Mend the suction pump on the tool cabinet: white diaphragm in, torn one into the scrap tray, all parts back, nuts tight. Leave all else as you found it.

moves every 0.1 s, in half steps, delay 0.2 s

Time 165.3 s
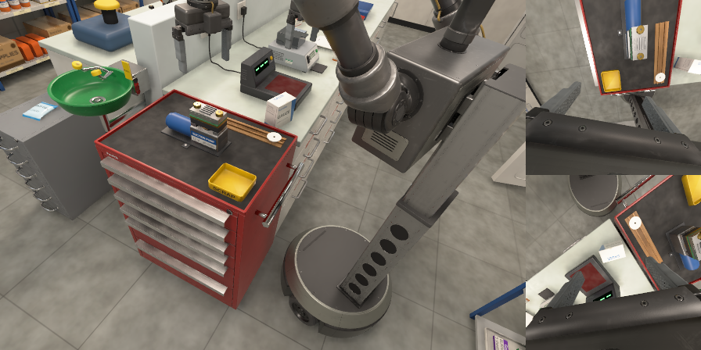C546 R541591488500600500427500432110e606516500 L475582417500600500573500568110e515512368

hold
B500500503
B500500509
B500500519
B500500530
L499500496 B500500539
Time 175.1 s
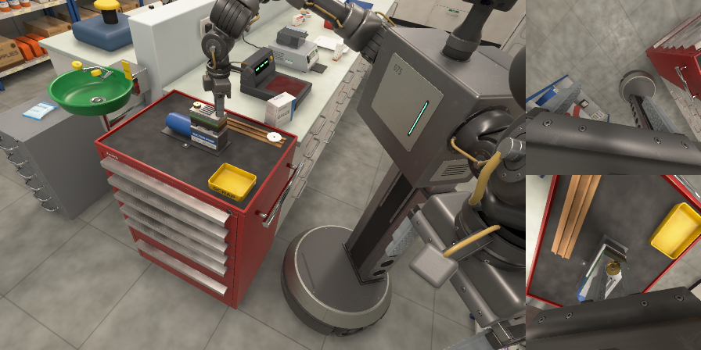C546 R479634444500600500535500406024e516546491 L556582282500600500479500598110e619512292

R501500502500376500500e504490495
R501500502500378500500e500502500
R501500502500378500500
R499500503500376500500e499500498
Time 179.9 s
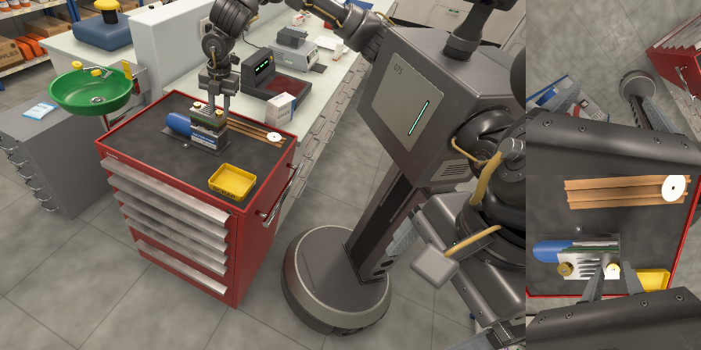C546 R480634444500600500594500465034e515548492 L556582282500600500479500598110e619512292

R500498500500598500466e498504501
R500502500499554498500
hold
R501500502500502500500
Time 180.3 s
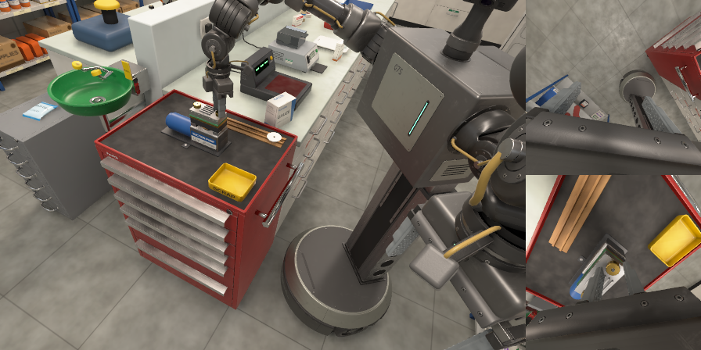C546 R480634444500600500534500406031e515549491 L556582282500600500479500598110e619512292

hold
hold
R500500500500478500500
R500500500500432500500
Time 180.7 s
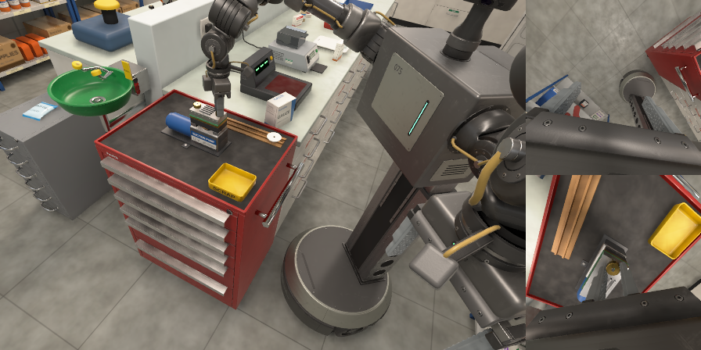C546 R479634444500600500531500405023e515549492 L556582282500600500479500598110e619512292

R500500500500394500500e507480493
R500500500500378500500
R501500502500378500500
R501500502500378500500
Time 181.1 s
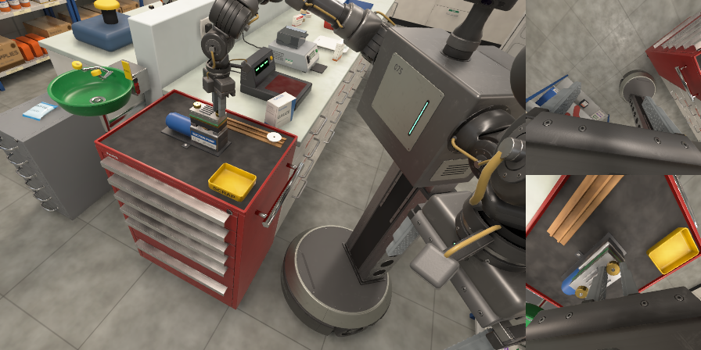C546 R480634443500600500575500433023e516546490 L556582282500600500479500598110e619512292

R499500503500378500500
R498500501500378500500e504492495
R498500501500378500500e500502500
R498500501500378500500e498504501
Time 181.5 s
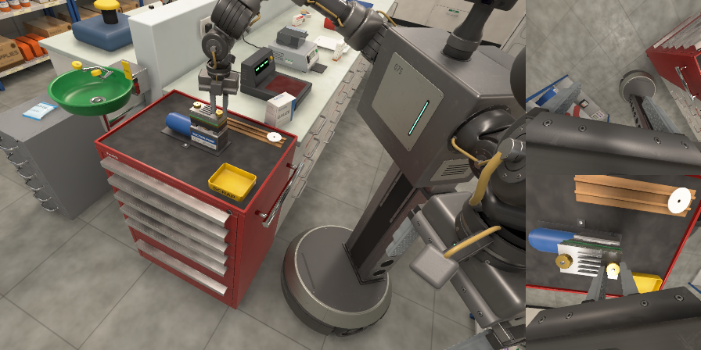C546 R480634443500600500600500503023e517543490 L556582282500600500479500598110e619512292

R498500501500378500500
R498500501500376500500e500500500
R498500501500376500500
R498502501500378500500e499504503
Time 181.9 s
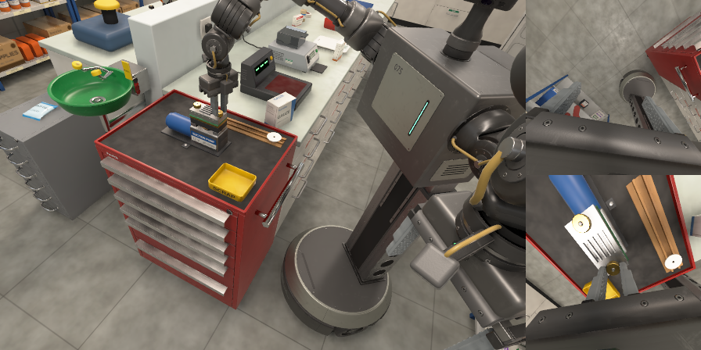C546 R480634444501600500562500578023e517543489 L556582282500600500479500598110e619512292

R498502501498380501500
R497502499498378501500e499502503
R497502499498378501500e498502501
R497502499500380500500e497508502
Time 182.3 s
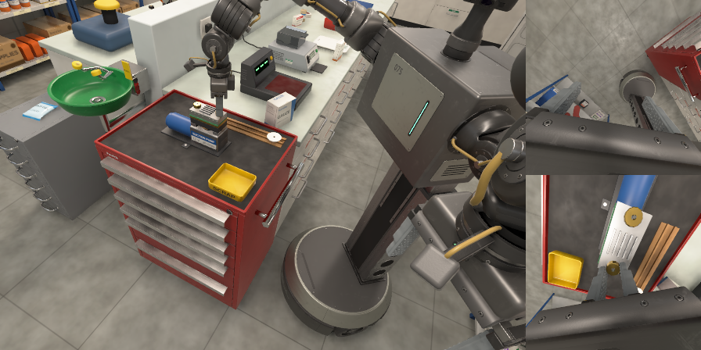C546 R480634444500600500468500595023e517543489 L557582282500600500479500598110e619512292

R497502499500378500500
R499502498500378500500e501500502
R499502498498376501500
R499502498499378498500e499502503
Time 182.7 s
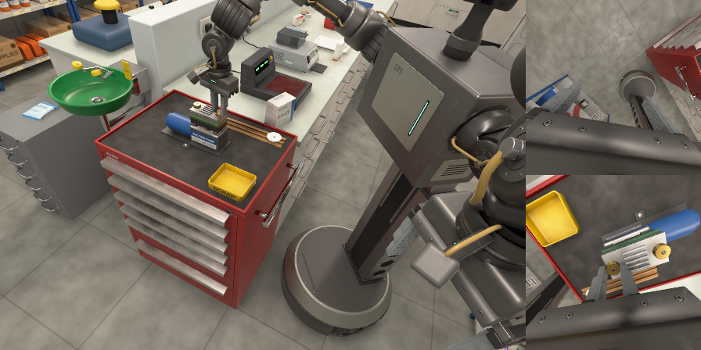C546 R480634444500600501412500548023e517543489 L557582282500600500479500598110e619512292

R499502498500380500500e498504501
R499502498500378500500e498504501
R499502498500400500500
R500502500500444500500
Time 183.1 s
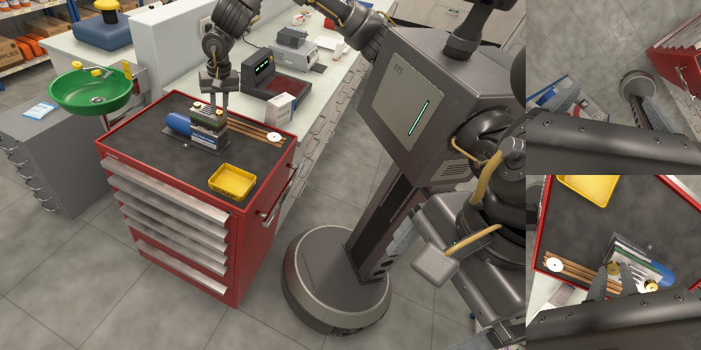C546 R480634444500600500412500453023e517543489 L556582282500600500479500598110e619512292

R500502500500482500500
hold
hold
R500502500499500498511
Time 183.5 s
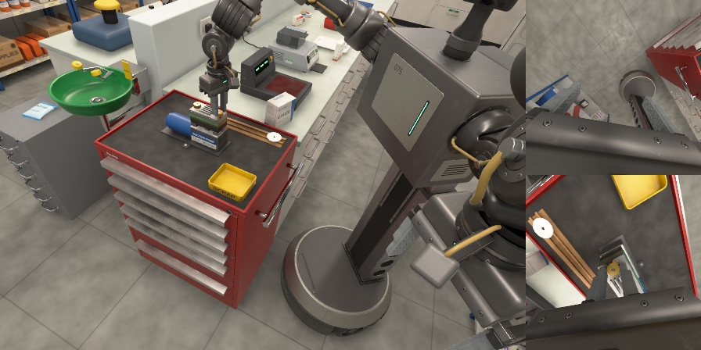C546 R480634444500600500434500425023e517542489 L556582282500600500479500598110e619512292

hold
hold
hold
R502500499500524500500
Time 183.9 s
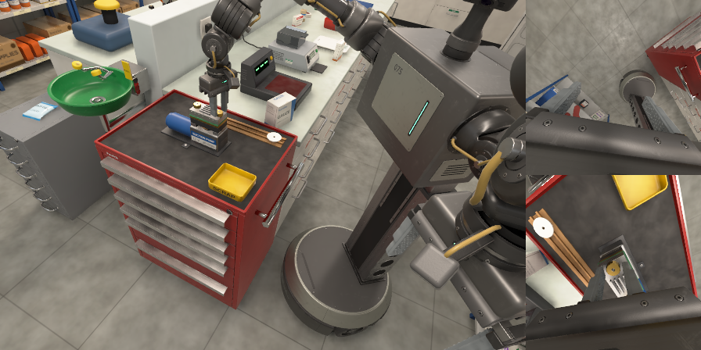C546 R480634444500600500434500425034e517543489 L556582282500600500479500598110e619512292

R502500499501568502500
R500500500500606500500
R498500501500618500500
R498500501500620500500
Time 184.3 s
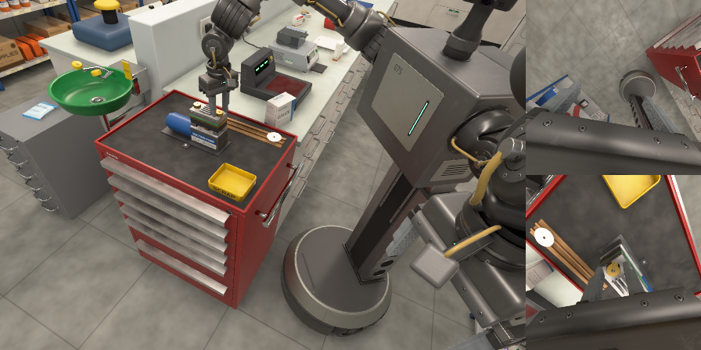C546 R480634443500600500414500449034e516545490 L556582282500600500479500598110e619512292

R500500500500620500500e497508502
R503498501500624500500
R503498501500624500500e501496497
R500500500500620500500
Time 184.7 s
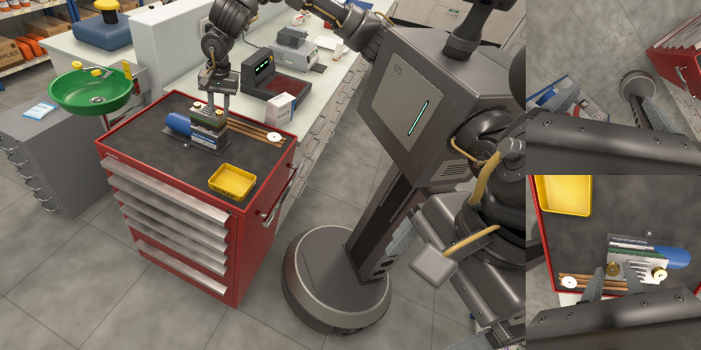C546 R479634444500600500406500533034e515548492 L556582282500600500479500598110e619512292

R498500501500620500500e501498497
R500502500500622500500e501498497
R500500500500624500500e502494496
R500500500500622500500
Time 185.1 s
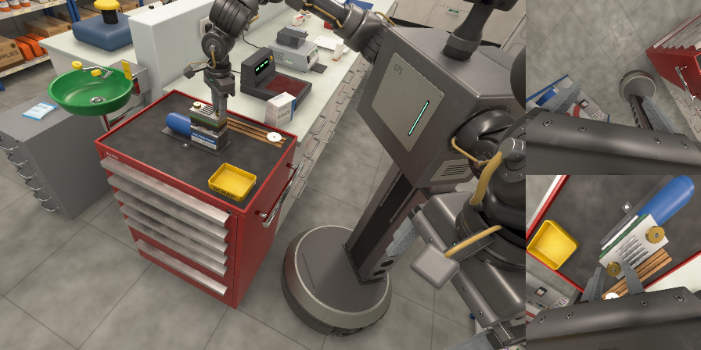C546 R480634444500600500454500589034e515548492 L556582282500600500479500598110e619512292

R501498502500620500500e499500498
R500500500500622500500e501496497
R500500500500622500500e502494496
R500500500500622500500e499502498
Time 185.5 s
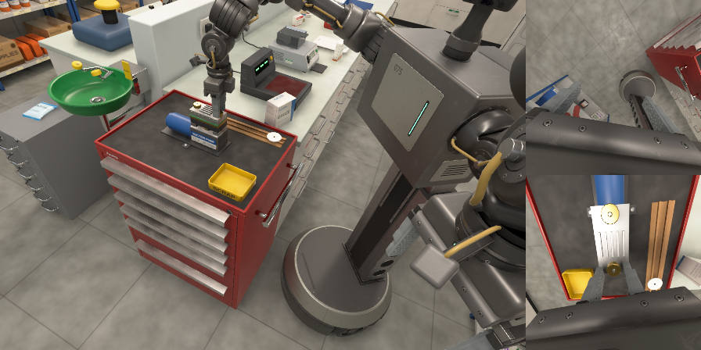C546 R480634444500600500539500592034e515548492 L556582282500600500479500598110e619512292

R500498500500622500500e499500498
R500500500500620500500e500500500
R501502502500622500500e502498499
R501500502500622500500e500500500
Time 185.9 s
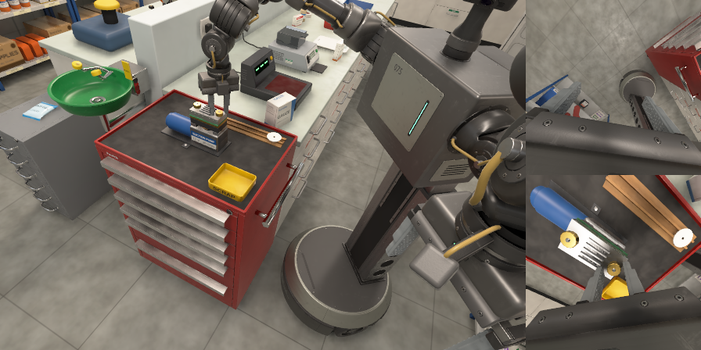C546 R479634444500600500596500529034e515548491 L556582282500600500479500598110e619512292

R500498500500622500500e500498500
R500500500500622500500e499500498
R500500500500622500500
R500500500500600500466e498506501
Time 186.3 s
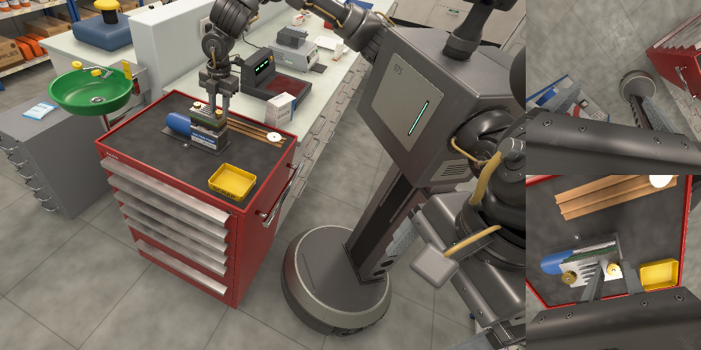C546 R479634444500600500577500437034e515547491 L556582282500600500479500598110e619512292

R500500500499554498500
R501498502500516500500
hold
R501500502
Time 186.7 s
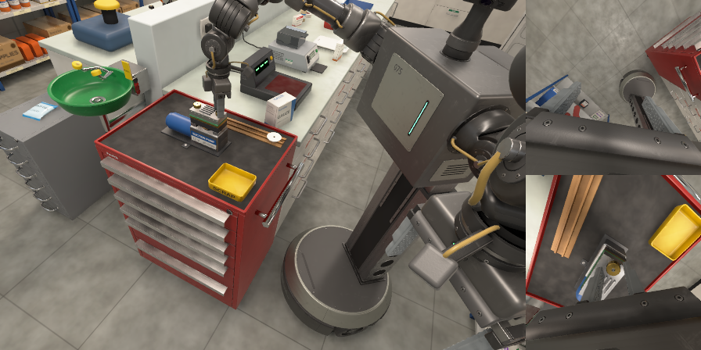C546 R479634444500600500532500405029e515548491 L556582282500600500479500598110e619512292

hold
R501500502500478500500
R501500502500432500500
R501500502500394500500e509478492
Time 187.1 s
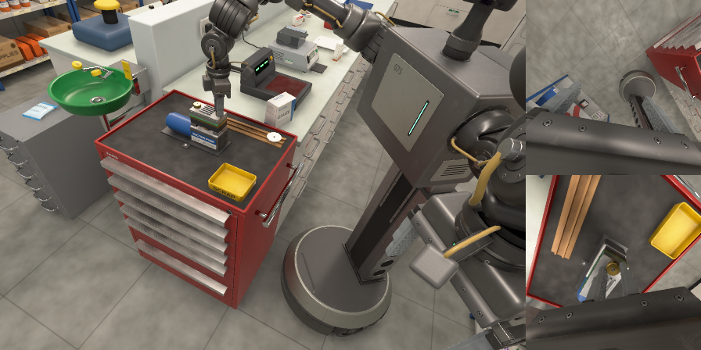C546 R479634444500600500536500407023e515548491 L556582282500600500479500598110e619512292

R501500502500378500500
R501500502500378500500
R501500502500380500500
R499500503500380500500e501494494
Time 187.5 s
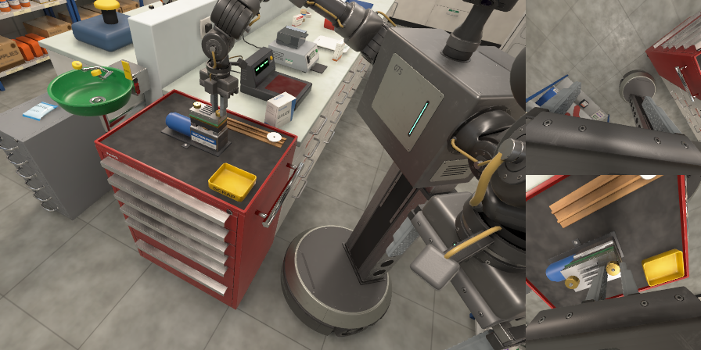C546 R480634443500600500588500452023e516545490 L557582282500600500479500598110e619512292

R499500503500378500500e497504499
R499500503500378500500
R499500503500378500500e501498497
R498500501501378502500e499502498
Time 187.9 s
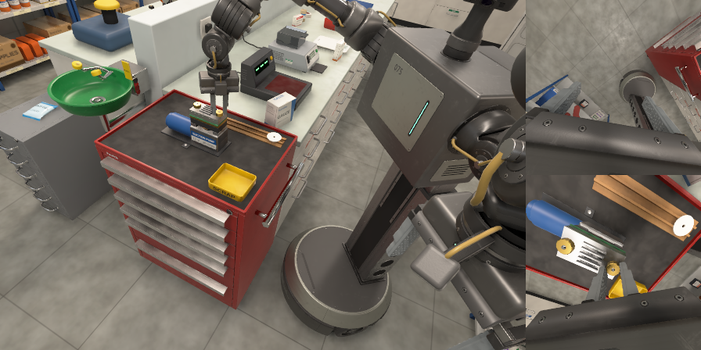C546 R480634443500600499589500545023e517543490 L556582282500600500479500598110e619512292

R498500501501378502500e497504499
R498500501500376500500
R498500501500378500500e502498499
R497500499500378500500
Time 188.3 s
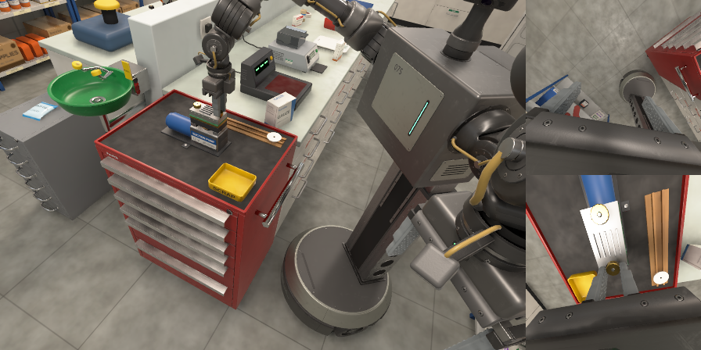C546 R480634444500600500533500594023e517543490 L556582282500600500479500598110e619512292

R497500499498378501500e500502500
R497500499498378501500e498506504
R497500499498378501500
R497502499498378501500e498500501
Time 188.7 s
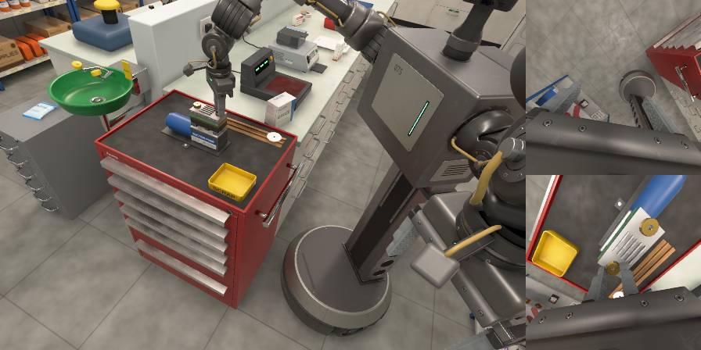C546 R480634444500600500440500580023e517543489 L557582282500600500479500598110e619512292

R499502498500380500500e498502501
R499502498500378500500e497506502
R499502498500376500500
R499502498499376498500e500502500
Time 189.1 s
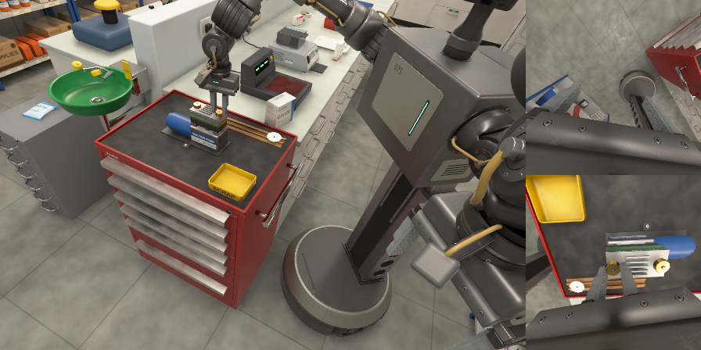C546 R480634444500600501401500517023e517543489 L556582282500600500479500598110e619512292

R499502498499378498500
R501502497499400498511
R501502497500446500500
R502502499500482500500
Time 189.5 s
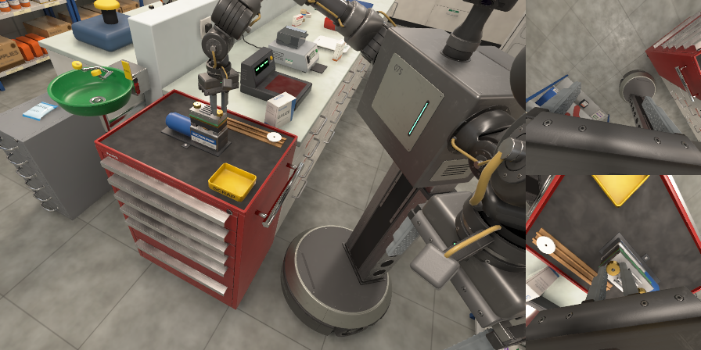C546 R479634444500600500428500431023e518542489 L557582282500600500479500598110e619512292

R500500500
R500498500500522500500
R500498500500568500500
R501500502500606500500
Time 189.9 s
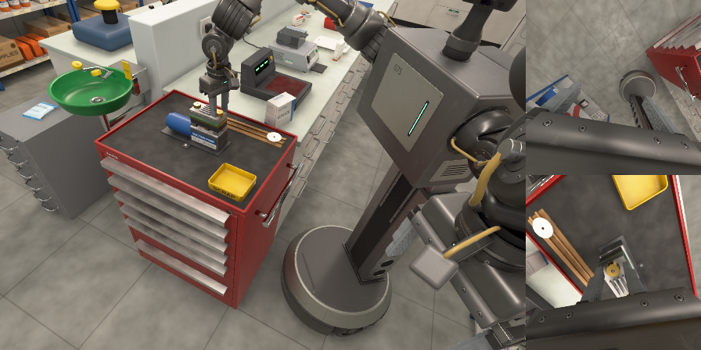C546 R480634443500600500433500426034e518542488 L556582282500600500479500598110e619512292

R499500503500622500500
R498502501500622500500
R500500500500622500500
R502500499500622500500e497506502
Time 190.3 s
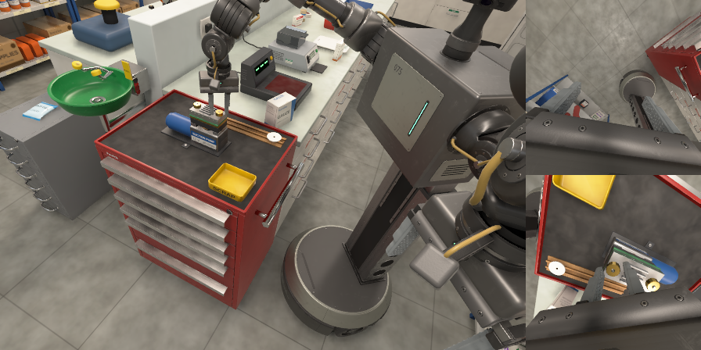C546 R479634444500600500400500500034e516547491 L556582282500600500479500598110e619512292

R502500499500622500500
R500500500500620500500e501496497
R501500502500622500500
R501498502500624500500e503492498
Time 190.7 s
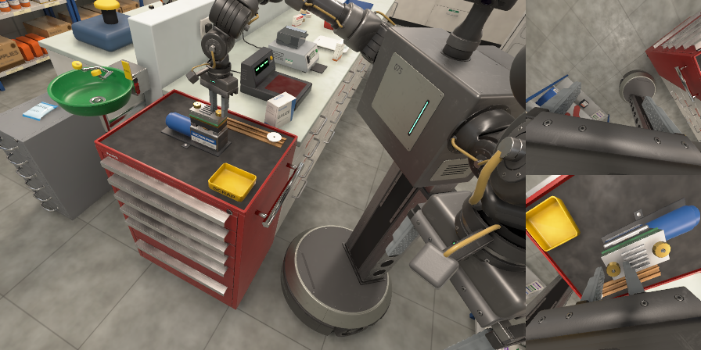C546 R480634443500600500436500577034e515548491 L556582282500600500479500598110e619512292

R500500500500622500500
R498500501500622500500e502494496
R500500500500622500500
R500500500500620500500e501496497
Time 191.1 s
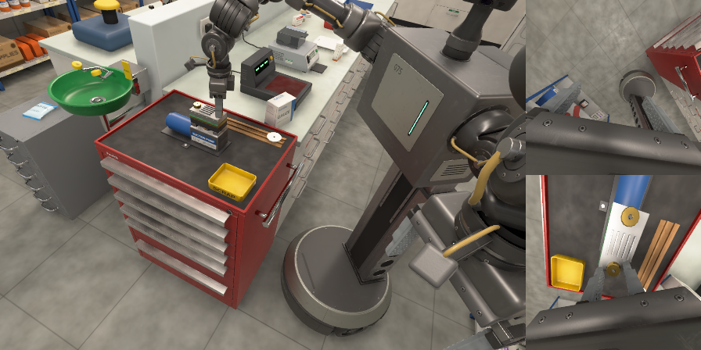C546 R480634443500600500508500600034e515548491 L556582282500600500479500598110e619512292

R500500500500622500500
R500500500500622500500e502496499
R501500502500622500500
R500498500500622500500e502494496
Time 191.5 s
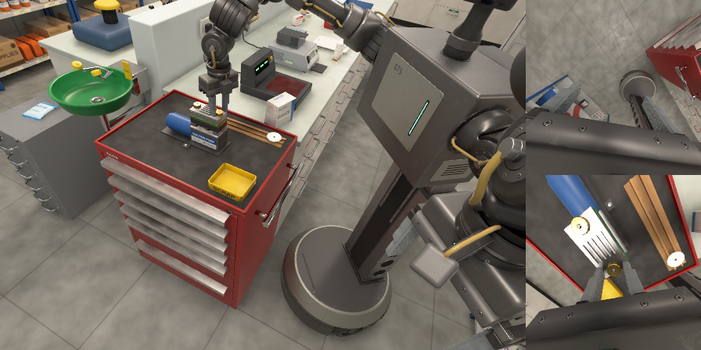C546 R480634444500600500581500559034e515548492 L556582282500600500479500598110e619512292

R500500500500622500500
R500500500500622500500e501496497
R501500502499624498500e500500500
R500498500500624500500e502494496
